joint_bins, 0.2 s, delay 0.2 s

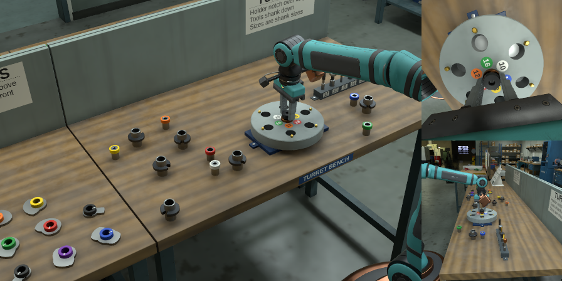R joints -12 -5 107 0 77 103, 596 111 78, 1 0 -100, 100 -1 1, 35. Base. Camera -675 1038 1102, 72 -37 -59, -47 -88 -3

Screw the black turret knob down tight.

128 128 128 128 128 128 128 128 128 128
